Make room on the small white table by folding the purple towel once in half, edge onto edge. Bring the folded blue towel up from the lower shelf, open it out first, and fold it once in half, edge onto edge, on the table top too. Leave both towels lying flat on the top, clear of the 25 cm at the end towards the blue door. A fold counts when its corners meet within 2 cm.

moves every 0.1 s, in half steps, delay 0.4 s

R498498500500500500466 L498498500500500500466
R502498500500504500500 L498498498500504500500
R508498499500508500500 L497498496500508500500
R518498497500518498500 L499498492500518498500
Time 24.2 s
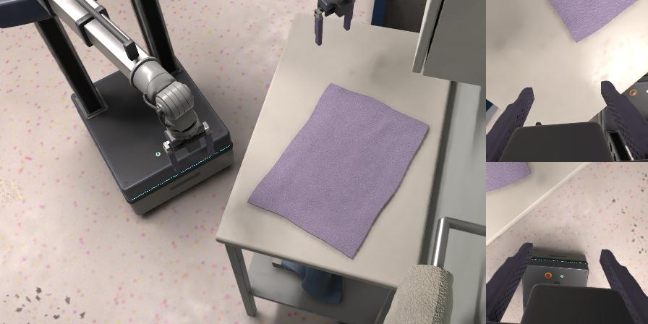C560 R444787416500600500414500449080e427724435 L534787509500600500414500449080e512724522

R525498494500528498500 L498498488498526498500
R533498493497534496500 L498498484497534496500
R537498492497538496500 L497498482499538496500
R540498494499540496500 L497498482499542496500
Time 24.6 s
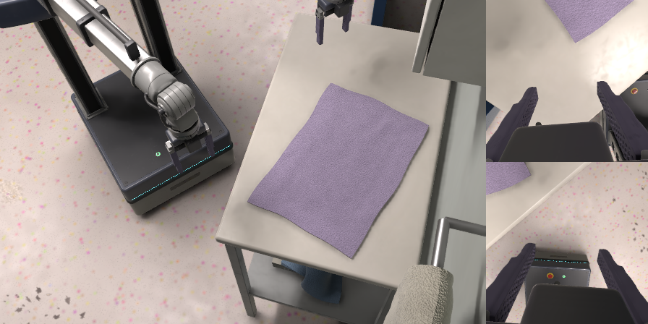C560 R445787416500600500412500452070e428724435 L533787509500600500412500452066e512724522

R539498492499540496500 L497498482500542498500
R539498492499540496500 L499498482500540498500
R537498492499540496500 L499498482499540496500
R537498492499540496500 L497496482499540496500
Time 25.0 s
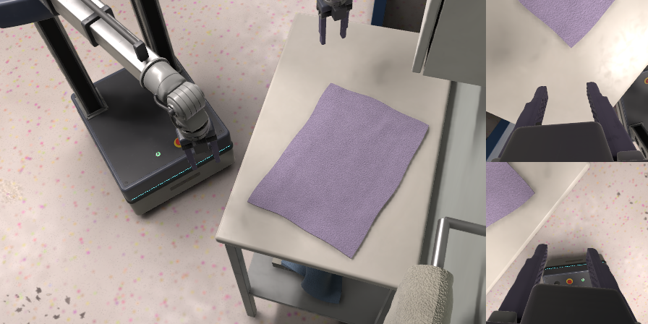C560 R452787414502600499404501474046e432724434 L533787506502600499404502473046e511724520

R539498492499540496500 L497496482499540496500
R539498492499540496500 L497496482499540496500
R539498492501540496500 L497496482499540496500
R539498492501540496500 L497496482499540496500
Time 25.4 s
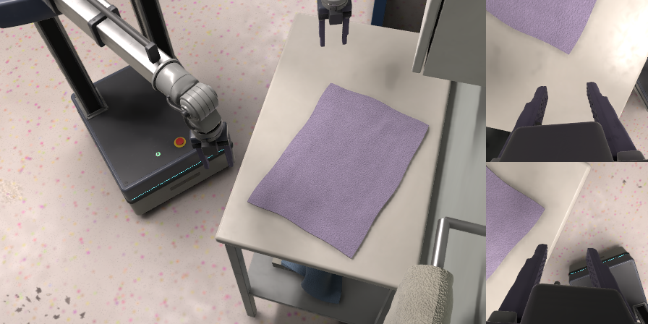C560 R460787413504600498400504504046e440724432 L533787502504600498400504504046e510724517

R539496492501540496500 L497496482499540496500
R535496493499538496500 L498496484499536496500
R531496493499534496500 L498496486501534496500
R524498496499526496500 L498498488501526496500
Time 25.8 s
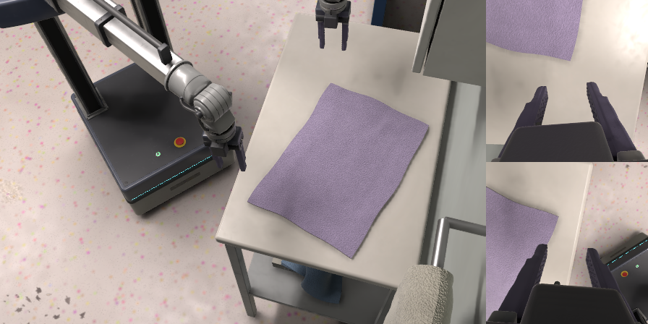C560 R468787411505600497405506531046e447724431 L533787498505600497405506531046e509724515

R518498497500518498500 L497498492500518498500
R508498499500510498500 L497498496500510498500
hold
R498496500
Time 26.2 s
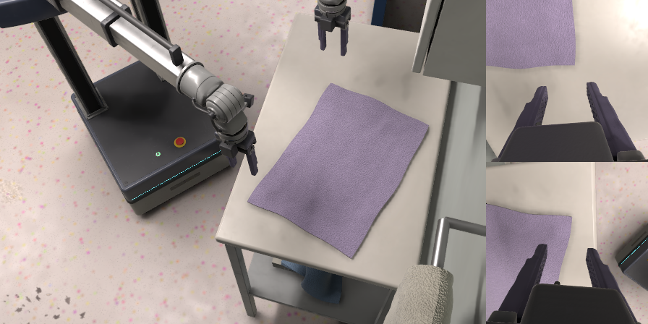C560 R475787410507600495415508551046e452724430 L533787495507600496415508552046e508724513

hold
hold
hold
hold
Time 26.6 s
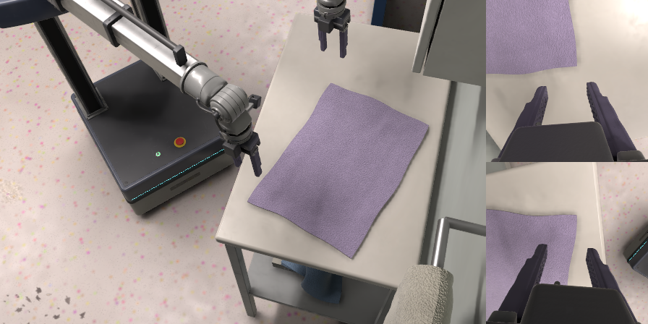C560 R476787409507600495417509555046e453724430 L533787495507600495417509555046e508724512

hold
L496496501
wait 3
R498500500 L498500500
R498506500e500508498 L498506500e502508500
R498518500e500522498 L498518500e502522500
R498534500e500536498 L500534500e502536500
R498550500e502546498 L500548500e504546499
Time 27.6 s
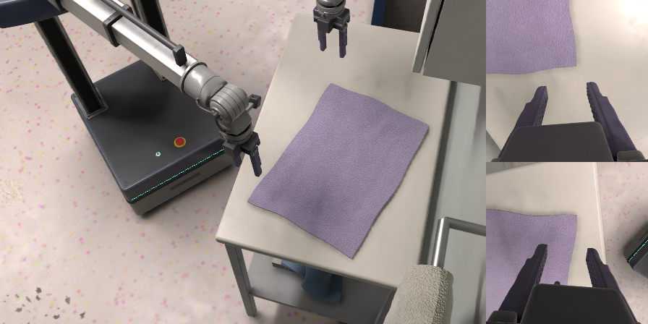C560 R476787409507600495417509555046e453724430 L533787495508600495417509555046e507724512

R498560500e504552497 L498560502e504552499
R500560500e504550497 L498560502e504550499
R500560502e502550498 L498560500e502550500
R498560502e502550500 L498560500e502550498
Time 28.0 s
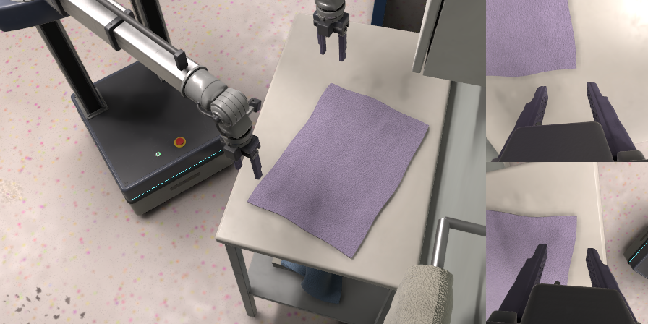C560 R476793409507600495417509555046e453730430 L533793495507600495417509555046e508730512

R498562500e500550500 L498562500e502550500
R498560500e500550498 L498560500e502550500
R498558500e500550498 L498558500e502550500
R498560500e500550500 L498560500e502550500
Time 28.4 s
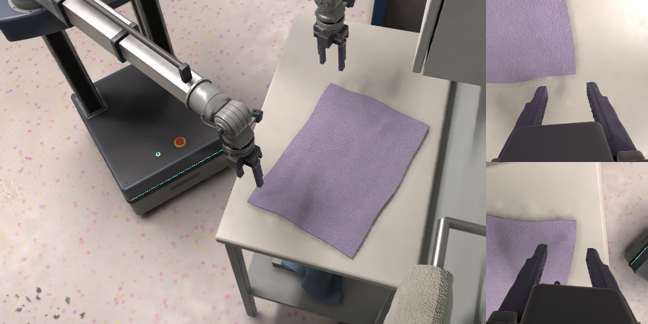C560 R476801409507600495417508555046e453738429 L533801495507600495417508555046e508738512

R498558500e500550498 L498558500e502550500
R498552500e500550500 L498552500e500550500
R498540500e498542500 L498540500e500542500
hold
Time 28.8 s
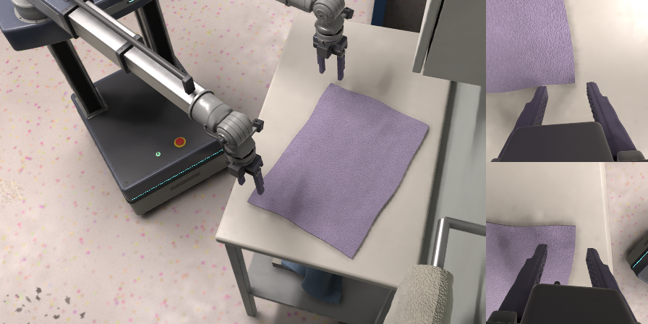C560 R476813409507600495417508555046e453750430 L533813495507600495417508555046e508750512

hold
hold
hold
hold
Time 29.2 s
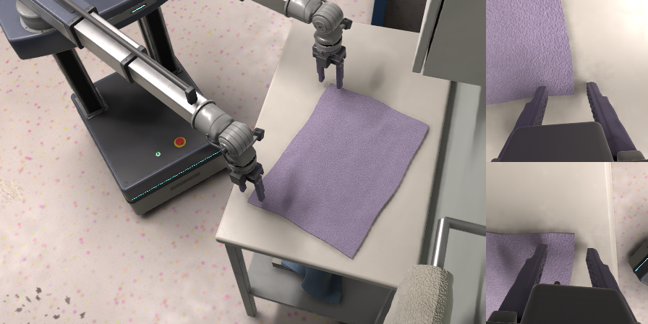C560 R476821409507600495417509555046e453757430 L533821495507600495417509555046e508757512

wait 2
R498500500 L500500500
hold
R498502500 L498502500
R500504500 L498502500
R500506502 L498504500
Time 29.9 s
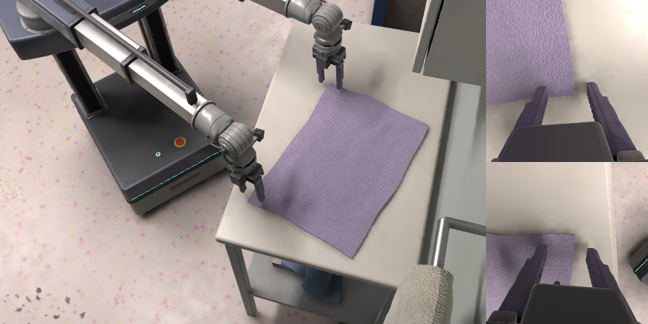C560 R476820409507600495417509555046e453758430 L533821495507600495417509555046e508758512

R498506502 L498506500
R498506500 L498506500
R498508500 L498506500
R498508500 L498508500
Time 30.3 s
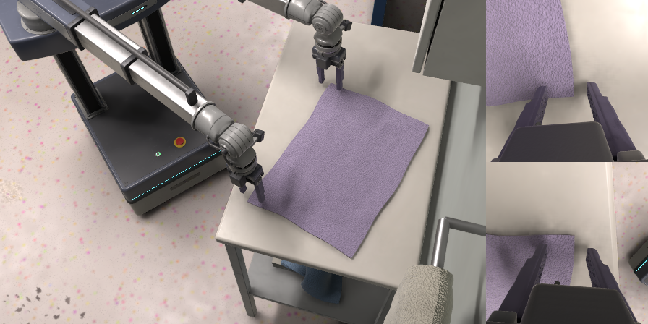C560 R476822409507600495417509555046e453759430 L533822495508600495417509555046e508759512

R498508500 L500508500
R498508500 L498508502
R500508500 L498508502
R498508500 L498508500
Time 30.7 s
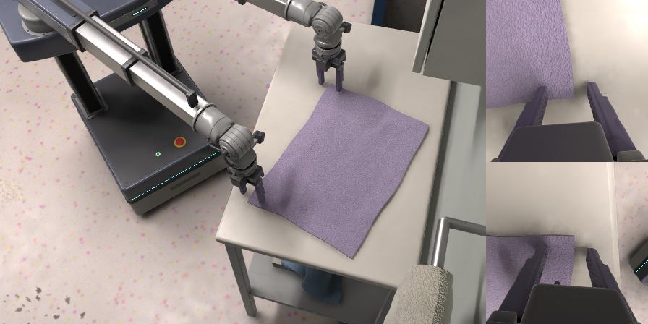C560 R476824409507600495417509555046e453761430 L533824495508600495417509555046e508761512

R498508500 L500508500
R500498500e500498500 L500498500e498498500
hold
hold
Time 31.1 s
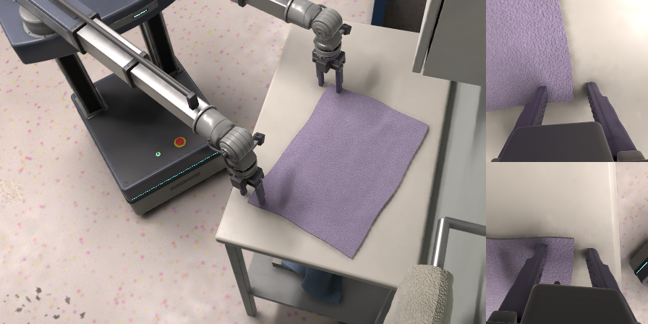C560 R476825409508600495417509555046e453763430 L533825495507600495417509555045e508763512

hold
hold
R498498500500500500460 L498498500500500498460
R498498500500500500460 L498498500500500498460
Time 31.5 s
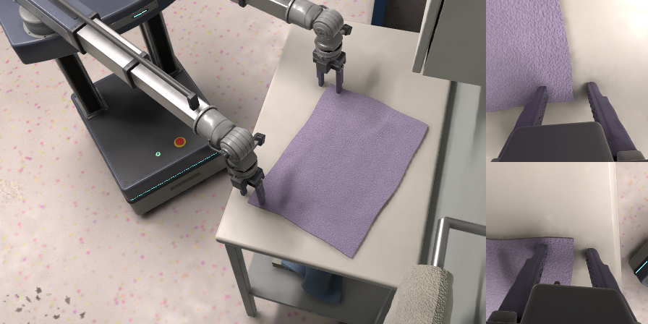C560 R476825409507600495417509555046e453763430 L533825495507600496417508555046e508763512

R498498500500500500460 L498498500500500498460
hold
R500498500500500500462 L500496500500500500461
hold
hold
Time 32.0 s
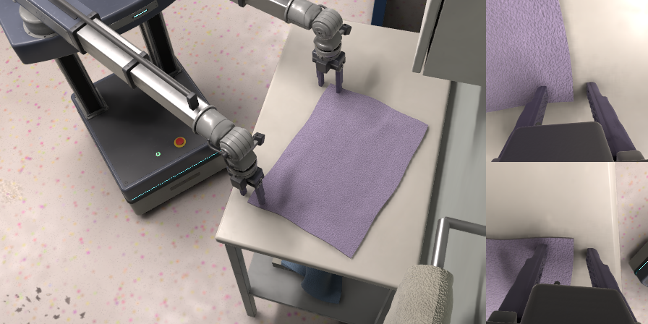C560 R476825410507600495417509555043e453763430 L532825495507600496417508555043e508763512

hold
hold
hold
R500500500
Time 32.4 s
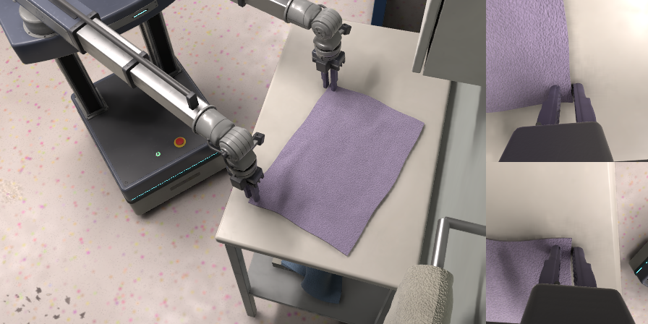C560 R476825410508600495417509555011e453763430 L533825495508600495417509555012e507763512

R500490500e502488500 L500490500e502488502
R500472500e502472500 L500472500e502472502
R502456500e504458499 L500456500e502458502
R500454500e504454499 L500454502e502454502
R500464500e502466500 L498464502e502466502
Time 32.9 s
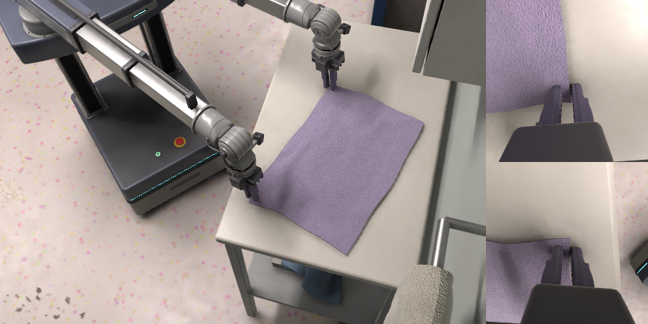C560 R476825410508600495417510555010e453763430 L532825495508600495417510555011e507763512

hold
hold
R498498500
hold
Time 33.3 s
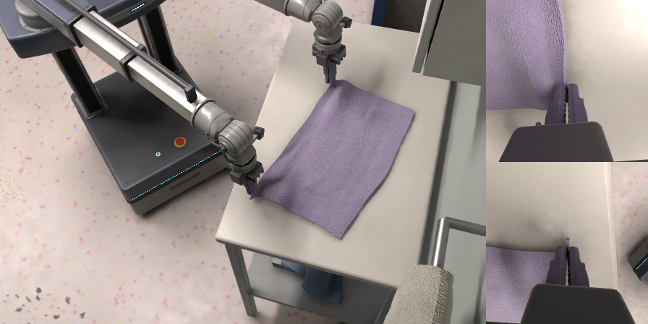C560 R476818410507600495417509555003e453756430 L533818495508600495417509555003e507756512

hold
hold
R502496498497500494500 L500496500497498494500
R505494495496498488500 L502494500496498488500
R513490492493496479500 L502490500493496479500
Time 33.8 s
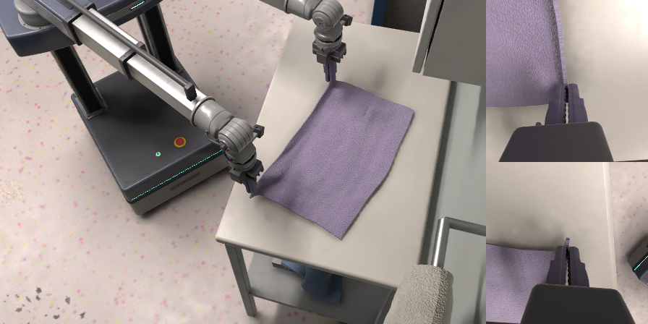C560 R476817410507600495417509555003e453754430 L533817495507600495417509555003e508754512

R521484489489494469500 L504484497489494469500
R526476486486492464500 L503476495486492464500
R528470484486492462500 L503470495486492462500
R528464484486492462500 L503464495486494462500
R528458484486494462500 L505458495486494462500
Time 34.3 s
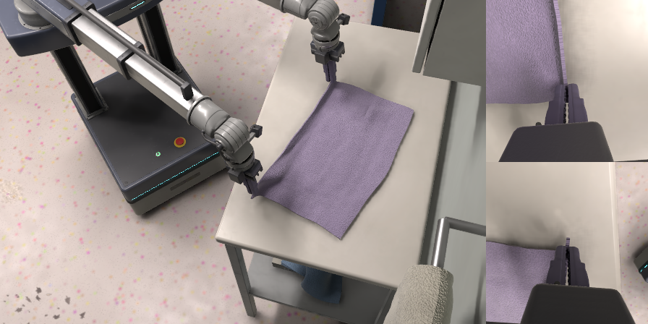C560 R478816409514599493417516554003e451754430 L533816495514599493417515554003e504754514

R528454486484494462500 L505452495484494462500
R528448486484494462500 L505448495484492462500
R528444484484494460500 L506444497484494460500
R528438484484494460500 L506438497484494460500
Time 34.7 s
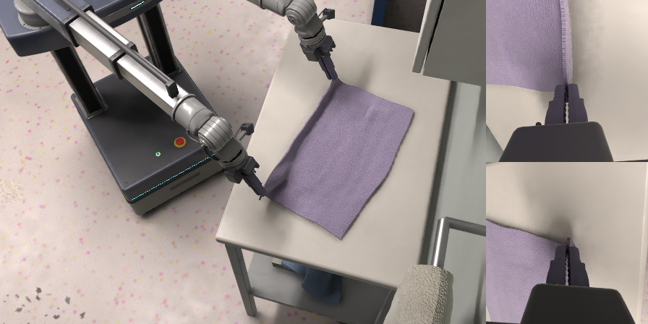C560 R484811405541590485422543546003e440754433 L534811494541590485423543547003e488754519

R528434484482494462500 L505434495482494462500
R528430486482494462500 L505430495482494462500
R528426484482496462500 L505426495482496462500
R528422484482496460500 L505420495482496460500
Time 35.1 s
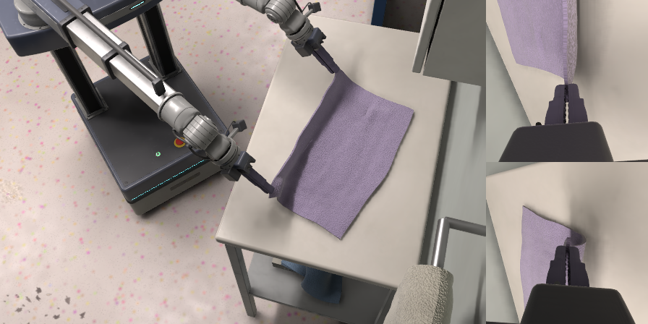C560 R490801402562575478434565538003e433754434 L536801493563575479434565538003e476754523

R526418484482496460500 L505418495480496463500
R526414484480496463500 L506416497480496463500
R528412484480496463500 L506414497482496462500
R530410485480498461500 L503410495482496460500
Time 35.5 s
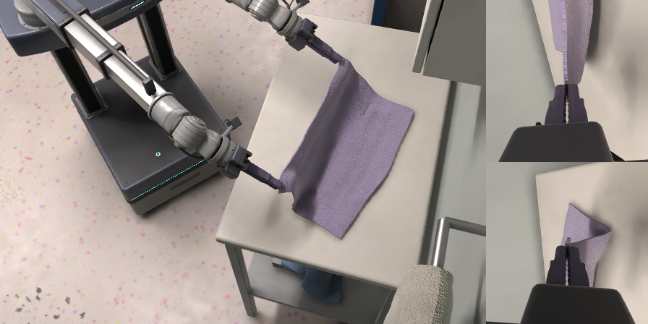C560 R495788399579555473452583527003e428754434 L537788492579555473452583527003e468754526

R528408486482498460500 L505408495480498461500
R528408486482498462500 L506408497480498463500
R526414486483498464500 L506414497483498464500
R523424489483498468500 L503422495485500468500
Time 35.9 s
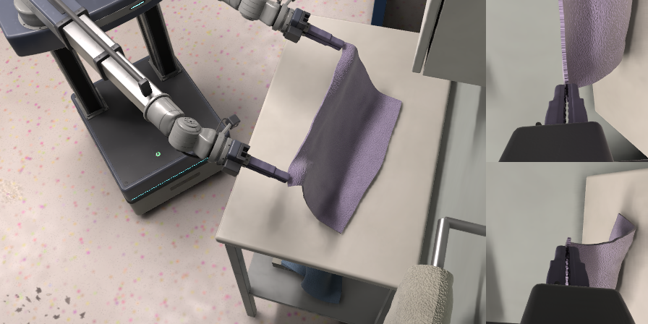C560 R500775396590533471470594516003e427754434 L538775491590533471470594516003e464754527

R515442492488500475500 L502440498488500475500
R507460495492500485500 L500460500492500485500
R504478497 L500478502
R500488500497500496500 L500490502497500496500
